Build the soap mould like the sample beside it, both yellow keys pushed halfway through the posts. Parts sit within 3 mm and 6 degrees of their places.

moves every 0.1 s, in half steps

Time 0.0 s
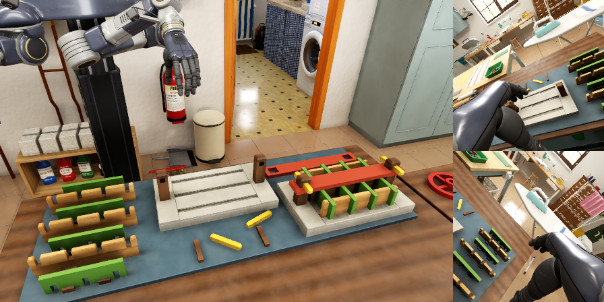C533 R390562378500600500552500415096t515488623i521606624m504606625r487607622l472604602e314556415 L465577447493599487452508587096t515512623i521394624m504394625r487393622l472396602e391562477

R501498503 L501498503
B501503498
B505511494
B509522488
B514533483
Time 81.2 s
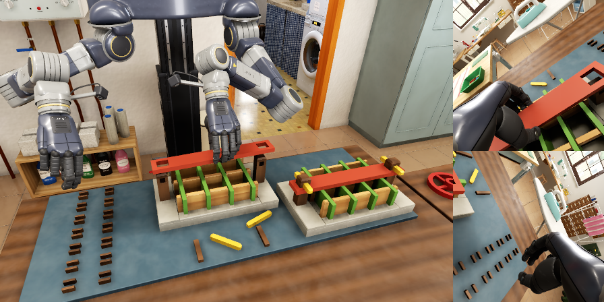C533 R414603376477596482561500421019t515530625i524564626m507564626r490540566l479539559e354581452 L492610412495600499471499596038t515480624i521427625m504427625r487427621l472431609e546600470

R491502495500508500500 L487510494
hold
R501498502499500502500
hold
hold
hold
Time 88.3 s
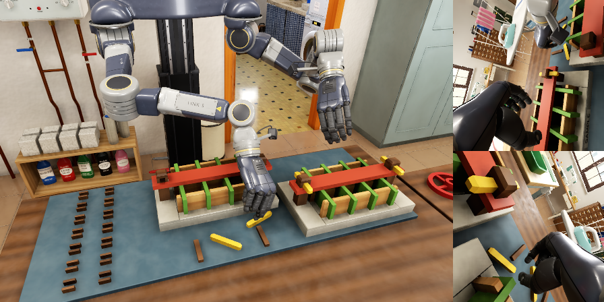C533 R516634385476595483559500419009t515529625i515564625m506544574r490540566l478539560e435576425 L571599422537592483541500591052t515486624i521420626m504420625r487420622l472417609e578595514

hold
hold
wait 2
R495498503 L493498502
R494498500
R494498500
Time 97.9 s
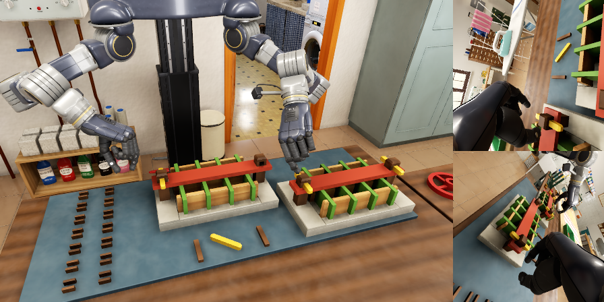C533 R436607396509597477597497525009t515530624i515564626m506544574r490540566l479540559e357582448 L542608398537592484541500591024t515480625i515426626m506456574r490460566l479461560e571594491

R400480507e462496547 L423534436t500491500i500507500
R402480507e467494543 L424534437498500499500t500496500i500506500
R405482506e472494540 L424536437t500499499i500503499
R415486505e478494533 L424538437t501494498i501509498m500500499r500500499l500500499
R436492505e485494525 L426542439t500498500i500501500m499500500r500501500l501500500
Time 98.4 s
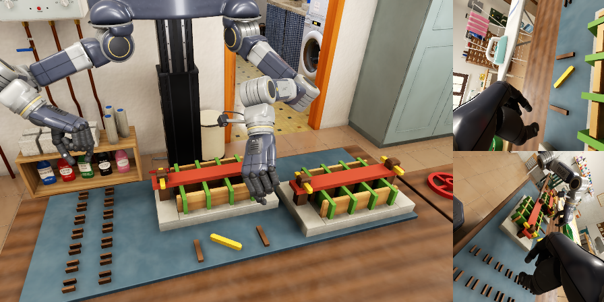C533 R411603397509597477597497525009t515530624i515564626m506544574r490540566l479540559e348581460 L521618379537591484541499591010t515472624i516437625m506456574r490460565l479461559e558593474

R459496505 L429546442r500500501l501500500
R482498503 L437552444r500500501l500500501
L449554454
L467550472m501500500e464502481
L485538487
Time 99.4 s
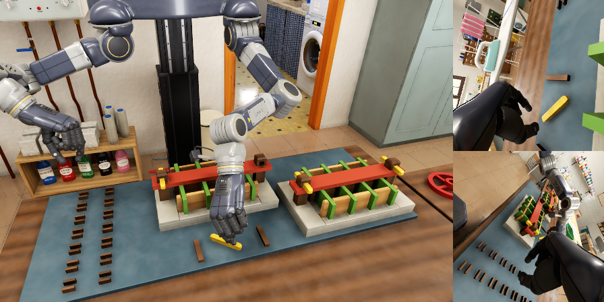C533 R407603397509597477597497525009t515530624i515564626m506544574r490540566l479540559e347581462 L506634367537591483541500591013t515473625i515434626m507456574r490460566l478461559e542593464

hold
R503498503 L505498504
hold
hold
hold
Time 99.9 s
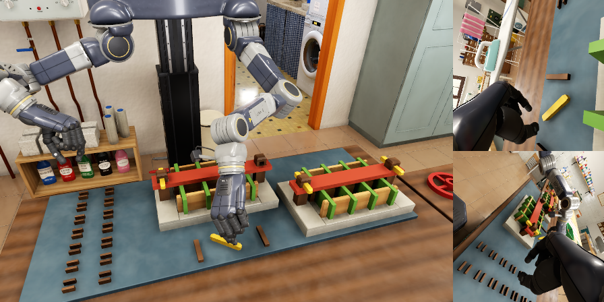C533 R407603397509597477597497525009t515530624i515564626m506544574r490540566l479540559e347581462 L507634367537591483541500591013t515473625i515434626m507456574r490460566l478461559e542593464

L503518503
L503536503502500501500
L503540503
L502532501t500495500i500505500
L501520502t500494500i500506500
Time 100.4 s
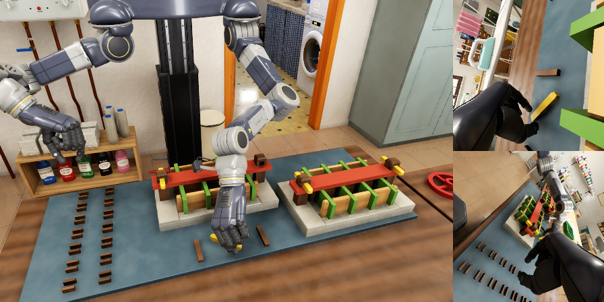C533 R407603397509597477597497525009t515530624i515564626m506544574r490540566l479540559e347581462 L507643367537592484541499591009t515470625i515437626m507456574r490460566l478461559e541596465

L501508502t500494500i501506500
Lt500495500i501506500
Lt500495500i501507500
Lt500495499i501508499
L503500505t500497499i501507498
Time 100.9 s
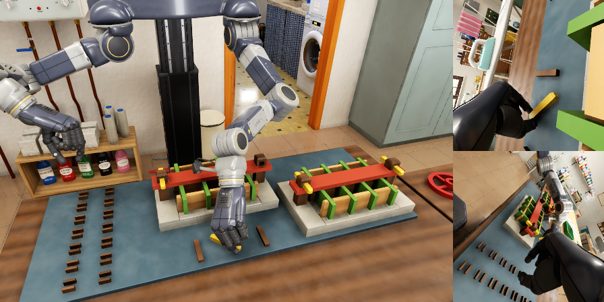C533 R407603397509597477597497525009t515530624i515564626m506544574r490540566l479540559e347581462 L507643367537591484541500591001t515464625i515441627m507456574r490460566l478461559e541597465

Lt501492497i502512496m500500498r500500498l501500499
Lt502486495i503516494m500500497r500500497l501500497
Lm500500497r500500497
Lt502485495i503516494m500500497r500500497l501500497
L501498502t501486495m500500497r500500497
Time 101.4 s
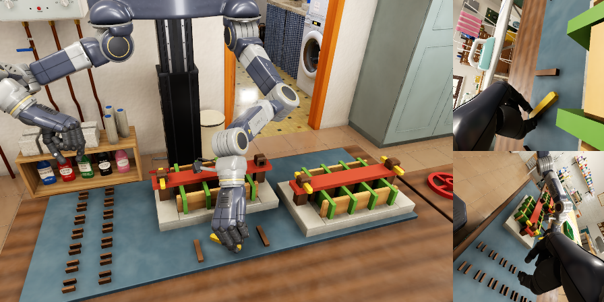C533 R407603397509597477597497525009t515530624i515564626m506544574r490540566l479540559e347581462 L507643367537591484541499591000t515464624i516442626m507456570r490460562l479461556e541597465

L501486502m500500497r500500497l501499498
L501470504500502500500t501488496i502514495m500500497r500500497l500500498
L505450505500504500500t501492498i501510497m500500497l500500498
L507434510500506500500t501493498i501508497m500500497r500499498l500499498
L516426523499516502500l500499499e537478509
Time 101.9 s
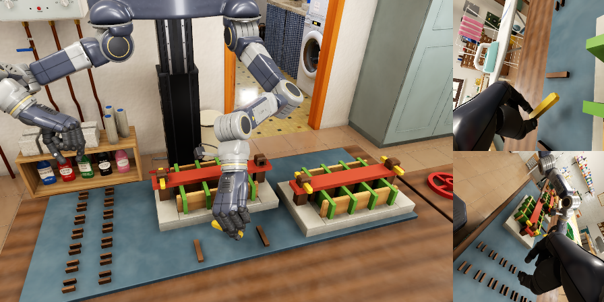C533 R407603397509597477597497525009t515530624i515564626m506544574r490540566l479540559e347581462 L508631368536591482545499589000t515464624i516442626m507456565r490460559l479460553e543594465

L527430537500526500500i501508497l500499500e554482522
L535446543500532500500i501509497r499498499l500499500
L537464546500534500500t501490497i501510497m500499499l500499499
L535478545500534500500t501489496i501512496r500499499
L535486545500534500500t502488496i502513495m500499498r500499498
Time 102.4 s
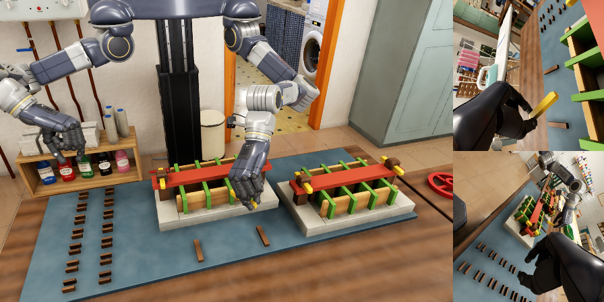C533 R407603397509597477597497525009t515530624i515564626m506544574r490540566l479540559e347581462 L517620379530591472570500571000t515464624i516442626m507455564r490458557l478459552e558593474

L535492545502536501500t502487496i503515495
L536494548502536501500t502485495i503516494
L536496548499534502500
L535496545499534502500l500500499e524506538
L535498543500534500500e522500531
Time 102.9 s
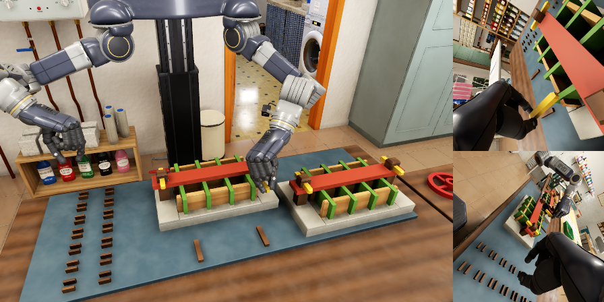C533 R407603397509597477597497525009t515530624i515564626m506544574r490540566l479540559e347581462 L526618391518591463590500544000t516464624i517442626m507455563r490457556l478459551e566596486

L532500540501532498500
L526502532500524500500
L519504522500516500500t501488496i501513495
L509502513502508501500t501492498i501509497
Lt501493498i501508498m500500501r500500501l500500501
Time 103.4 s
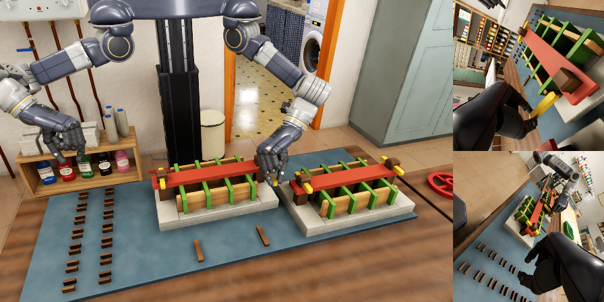C533 R407603397509597477597497525009t515530624i515564626m506544574r490540566l479540559e347581462 L531619397511591461596500529001t516465624i516442626m507455563r490457556l478459551e569597491

Li501508498m500501501
Lm500501502l501500502
L501500504r500500501
L499502512498498499500
L496502522498494501500
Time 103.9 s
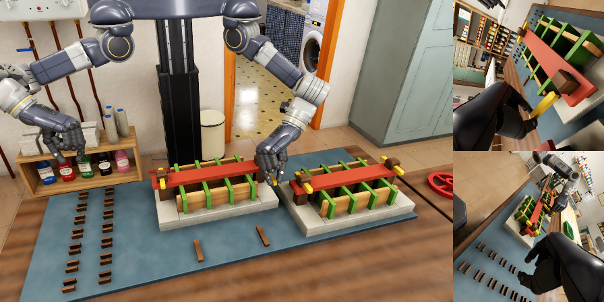C533 R407603397509597477597497525009t515530624i515564626m506544574r490540566l479540559e347581462 L530619399512591461595500530001t516465624i516442626m507456565r490457558l479459553e569598492

L493500525499494504500
L495500524499496502500
L496500520
L494500519
L493500525
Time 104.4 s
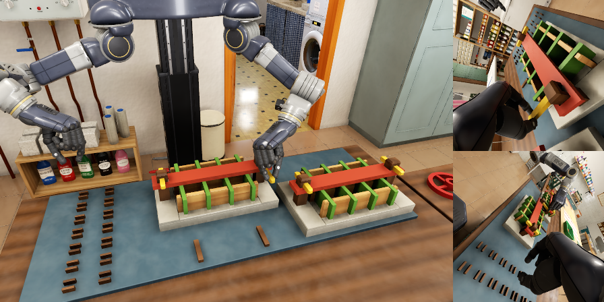C533 R407603397509597477597497525009t515530624i515564626m506544574r490540566l479540559e347581462 L529619404512591460595502532001t515465624i516442626m507456565r490457558l479459553e570601497

L491500531
L490498535e504506522
L490498537t502491498i501510497e504506524
L493498533t500494498i501507497m500500499r500500499l500500499e502508521
L494500527
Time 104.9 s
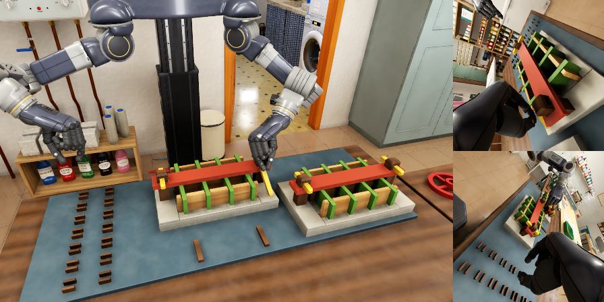C533 R407603397509597477597497525009t515530624i515564626m506544574r490540566l479540559e347581462 L526619413512591460595502532000t516459623i517448624m507456564r490457557l478459552e570603503

L495500517t500498499i501502499m500500501r500501501l501501501
L497500510t500506501i499494501m499500504r500502504l501501504
Lt499511501i498488501m499501508r500502507l500502506
Lm500501507l500501505
Lm500500505r500501505l500501504
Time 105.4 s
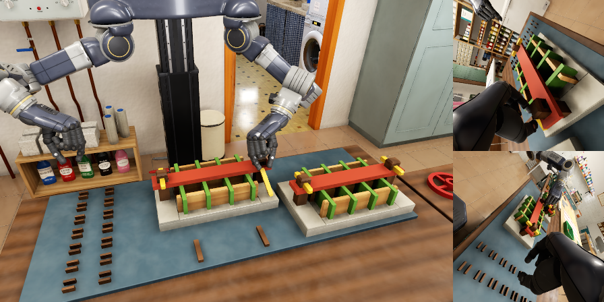C533 R407603397509597477597497525009t515530624i515564626m506544574r490540566l479540559e347581462 L526620414512591461595502532007t515469624i515438625m506457573r490460564l479461558e570604505

Lr500500502
L502498501t501502500i500498500r500500501
L504496493502500501500i500498500
L506496485506500502500
L507502483513498506500
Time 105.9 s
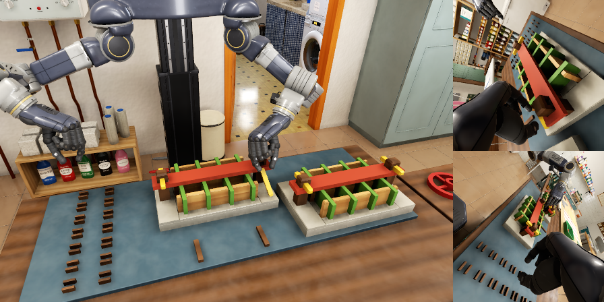C533 R407603397509597477597497525009t515530624i515564626m506544574r490540566l479540559e347581462 L526619412511593464595501533011t515471624i515435625m506456574r490460566l479461560e570603502

L509506484521496508500
L511508484527494508500
L509510482531494509500
L509512482532496511500
L509512482530496511500
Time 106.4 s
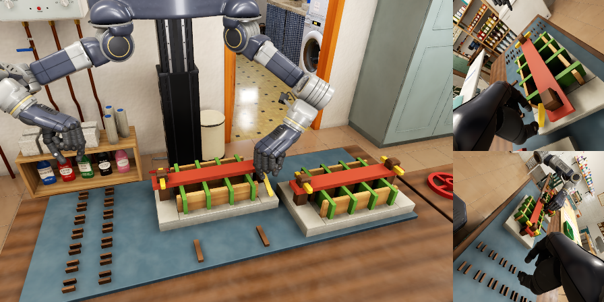C533 R407603397509597477597497525009t515530624i515564626m506544574r490540566l479540559e347581462 L529623408503600491593500537011t515472624i515435625m506456574r490460566l479461560e569596491

L511512482531494509500
L511514482533494509500
L509514482530496511500
L509512484526496510500
L508508488521496506500
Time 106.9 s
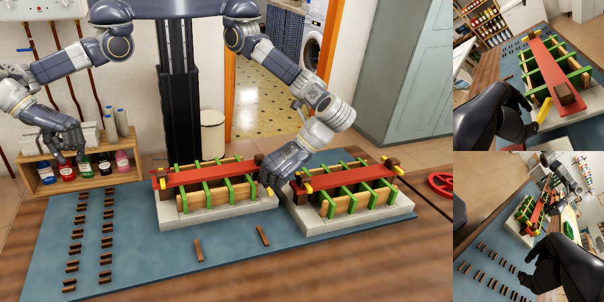C533 R407603397509597477597497525009t515530624i515564626m506544574r490540566l479540559e347581462 L531626403493598520591498541011t515472624i515435625m506456574r490460566l479461560e564589477

L506506493515498504500
L502502499508498502500
L501500502
hold
hold
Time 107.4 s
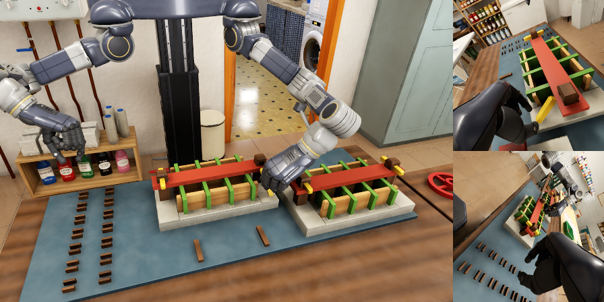C533 R407603397509597477597497525009t515530624i515564626m506544574r490540566l479540559e347581462 L531627403492597525591497542011t515472624i515435625m506456574r490460566l479461560e561587474

L499506502503502497500
L497512503509506492500
L497516503511506491500e484482477
L497518503509506490500e487482482
L498520506506504493500
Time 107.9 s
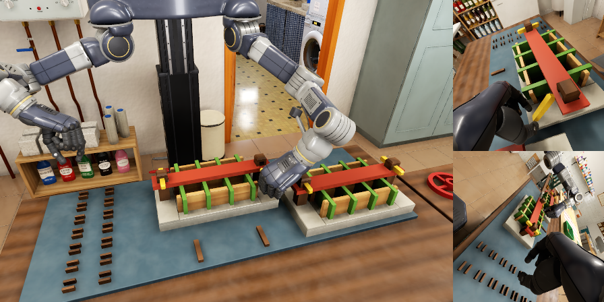C533 R407603397509597477597497525009t515530624i515564626m506544574r490540566l479540559e347581462 L531631403500595532592487537011t515472624i515435625m506456574r490460566l479461560e559584470

L500520506t500497500i500504500
L501514504t499496500
L501508502i500505500
Lt500497500i501505500
Lt500497500i500505500
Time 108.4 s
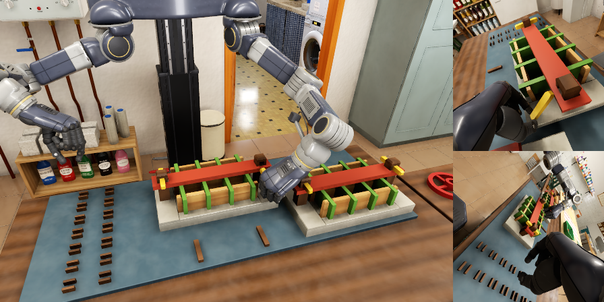C533 R407603397509597477597497525009t515530624i515564626m506544574r490540566l479540559e347581462 L531634403500594533592487537004t515467624i516441626m506456574r490460566l479461560e558585470

Lt500497500i500505500
Lt500501500i500501500
Lt501496499i501505498l500500499
Lt501491497i502509496m500500497r500500497l501500498
Lt501488496i502511496l501500497
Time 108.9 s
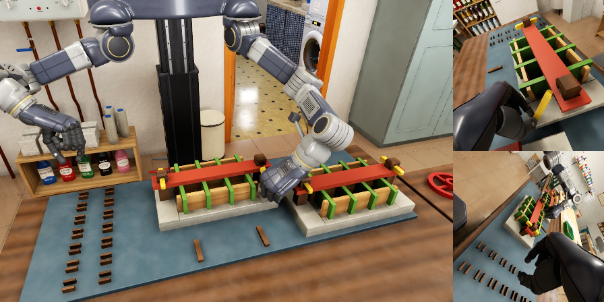C533 R407603397509597477597497525009t515530624i515564626m506544574r490540566l479540559e347581462 L531634403500594533592487537000t516461622i517449623m506456572r490460564l479461558e558585470

Lt500497499i500503499m500500497r500500497
Lt500500501i500501500m500500497r500500497l500500497
Lt500505503i499495503m500500503r500500503l500500503
L499498504t500501502i500498502
Lt500498501i500500501m500500504
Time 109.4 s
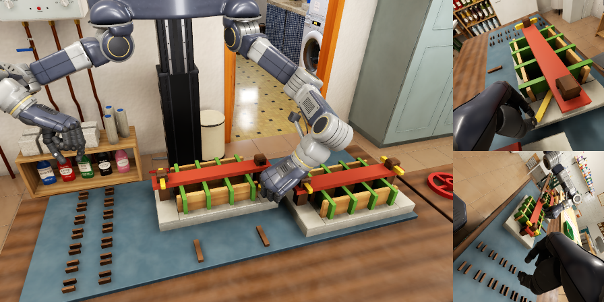C533 R407603397509597477597497525009t515530624i515564626m506544574r490540566l479540559e347581462 L531634404500594533592487537000t515462624i517447625m506456573r490460565l479461559e558585470

Lt500495500
hold
Lt501494498i501506498m500500499l500500499
Lt501488496i502512496m500500497r500500497l500500498
L501496502t501492497i501508497l501500497
L501490504498498499500t500496499i500504499m500500497r500500497
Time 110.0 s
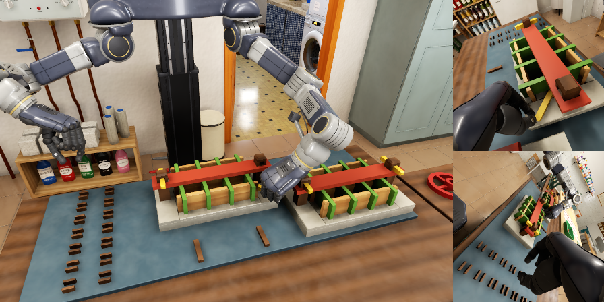C533 R407603397509597477597497525009t515530624i515564626m506544574r490540566l479540559e347581462 L531634404500594533592487537000t515459624i517449625m506456572r490460563l479461558e558585470

L501484504496494499500t500497499i500503499m500500497r500500498l501500498
L500486506494488498500t500501499i500499500m500500499r499500500l500499500
L502492509490480497500t500508499i499491500m500500503r500500502l500500502
L501494511487474496500t500511500i498485501m500500505
L501494513485470496500i499488500r500500502l500500502
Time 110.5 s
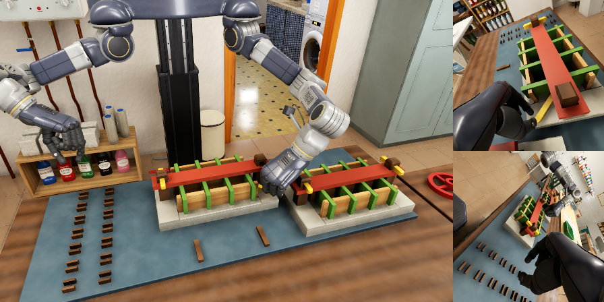C533 R407603397509597477597497525009t515530624i515564626m506544574r490540566l479540559e347581462 L531631404498597526585488551003t515466624i516440626m506456573r490460564l479461558e564589478

L501496513485470496500i499494500r500500502
L499496510484470498500l500500501
L499496510484470498500e518522547
L499498512485472496500
L499496512485472496500
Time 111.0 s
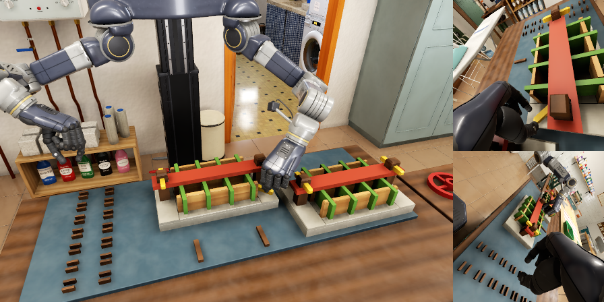C533 R407603397509597477597497525009t515530624i515564626m506544574r490540566l479540559e347581462 L530630406497599510566494575011t515471624i515435626m506456574r490460566l479461559e570596492

L499496510487474496500
L500498508488480497500
L500498506492486498500
hold
hold
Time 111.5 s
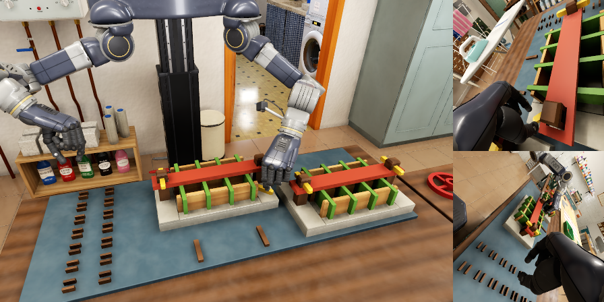C533 R407603397509597477597497525009t515530624i515564626m506544574r490540566l479540559e347581462 L530630408499600501553500585011t515471624i515435626m506456574r490460566l479461559e570601498

L499502502500500500500
L501510502
L501518502498498499500
L501520502
L501518502t500496500i500505500
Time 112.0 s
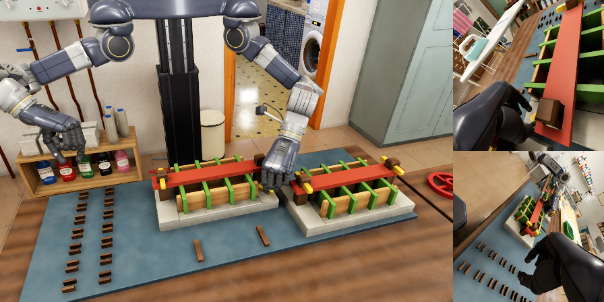C533 R407603397509597477597497525009t515530624i515564626m506544574r490540566l479540559e347581462 L530633408499600500552500585011t515471624i515435626m506456574r490460566l479461559e569603500

L501514502t501495500i501506500
Lt500495500i501507500
L501502502t500496500i501506500
Lt500496500i501507500
Lt500498499i500505498
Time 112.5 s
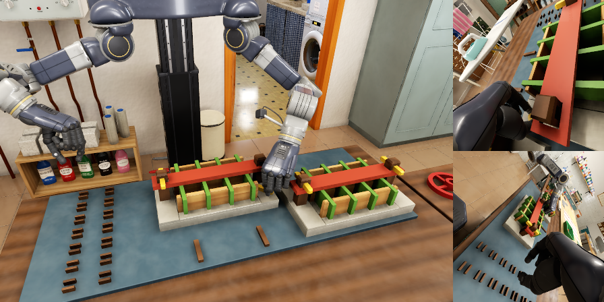C533 R407603397509597477597497525009t515530624i515564626m506544574r490540566l479540559e347581462 L530635408499600500552501585002t515466625i516442627m506456574r490460566l479461559e569604500

L501500502t501492497i502510496m500500498r500499498l500500499
Lt501486495i502514494m500500497r500500497l501500497
L499498502t501485495m500500497
Li502514494m500500497r500500497l501499497
Lm500500497r500500497
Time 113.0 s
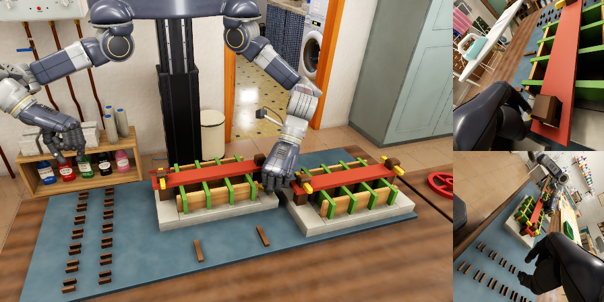C533 R407603397509597477597497525009t515530624i515564626m506544574r490540566l479540559e347581462 L530635408499600500552500585001t515465624i516444626m506456571r490460562l479461556e569604500

Lm500500497r500500497l500500498
L505492495498508499500m500500497r500500497l500500498
L510486488499516498500
L509484484499524498500m500500497r499499498l500499498
L510482480499530498500e506470466
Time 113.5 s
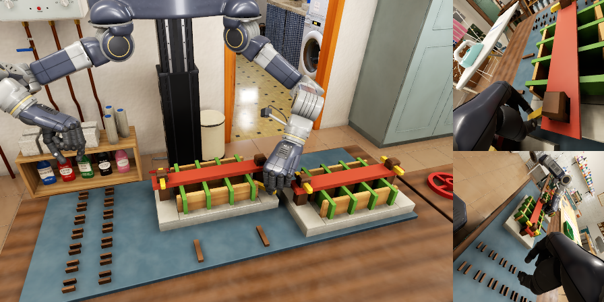C533 R407603397509597477597497525009t515530624i515564626m506544574r490540566l479540559e347581462 L532633405500600499561500579001t515465624i516444625m506456567r490460558l479460553e569601496

L506482481498534499500m500500497r500499498l500499498e503468461
L501482482500534500500
L498484485500534500500
L496484486500536500500t502486495m500499498r499498499l500499499
L496484486500536500500
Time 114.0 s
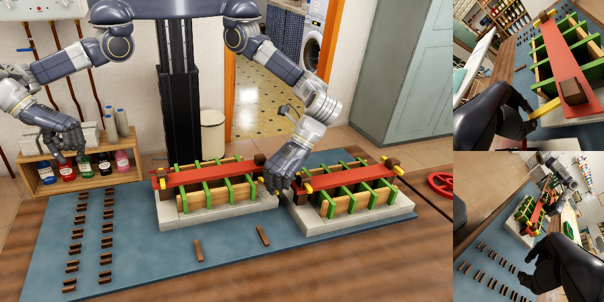C533 R407603397509597477597497525009t515530624i515564626m506544574r490540566l479540559e347581462 L532629399501600499584500555001t515465624i516444625m506455563r490458556l478459551e568593486

L496482486502534501500
L497476489501530502500
L498470491499526502500
L499464498502520501500
L499462504502514501500
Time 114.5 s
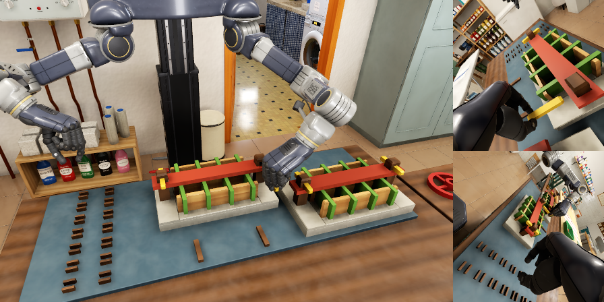C533 R407603397509597477597497525009t515530624i515564626m506544574r490540566l479540559e347581462 L531622396499600500595501530001t515465624i516444625m506454562r490457556l478458551e564585475

L501476504
L503492503500502500500
hold
hold
L496502513501496498500e508500509
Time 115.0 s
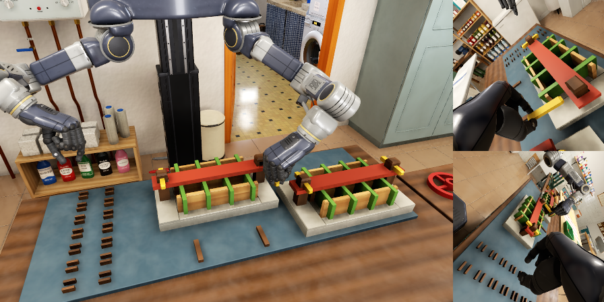C533 R407603397509597477597497525009t515530624i515564626m506544574r490540566l479540559e347581462 L531619396499600501596501527001t515465624i516444625m506454562r490457556l478458551e564583474

L491504524501494496500e513508518
L492504527501494498500e513512520
L493504525
L494502521
L494500519
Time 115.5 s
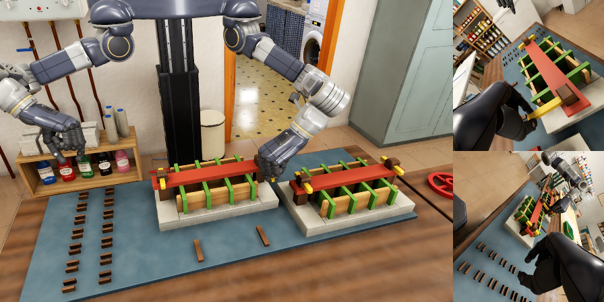C533 R407603397509597477597497525009t515530624i515564626m506544574r490540566l479540559e347581462 L529620402501600501595499530001t515465624i516444625m506454562r490457556l478458551e567586480

hold
hold
hold
L499500510
L498500516502500501500
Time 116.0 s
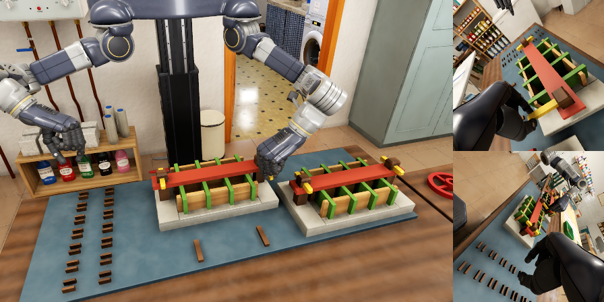C533 R407603397509597477597497525009t515530624i515564626m506544574r490540566l479540559e347581462 L528620404501600501595499530001t515465624i516444625m506454562r490457556l478458551e568587481

hold
hold
hold
L494498519
L490498537
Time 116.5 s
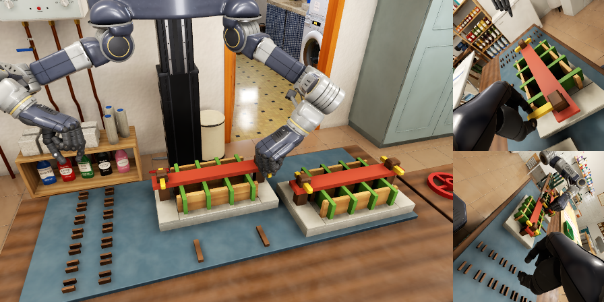C533 R407603397509597477597497525009t515530624i515564626m506544574r490540566l479540559e347581462 L527620408500600502595499530001t515465624i516444625m506454562r490457556l478458551e568588482

L488500542
L489500538498500499500t502489497i502511497
L493500525t501496499i501504499
L499498512t500501500i500499500
Lt500502500i500498500
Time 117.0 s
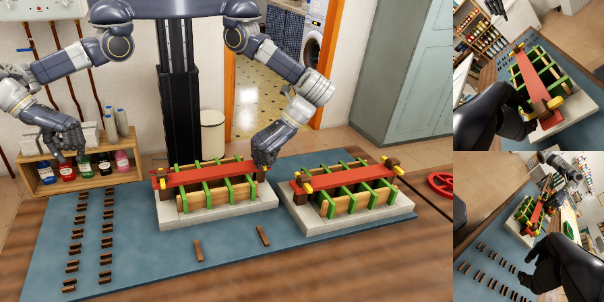C533 R407603397509597477597497525009t515530624i515564626m506544574r490540566l479540559e347581462 L526620414501600501595499530004t515467624i516442626m507455562r490457556l478458551e570592488

Lt500503500i499497500
L499500502t500504500i499497500
Lt500503500i499496499m500500501r500500501l500500501
Lt500501500i500496499m500501505r500502504l500502504
Li500498500m500503505r500501503l501503504
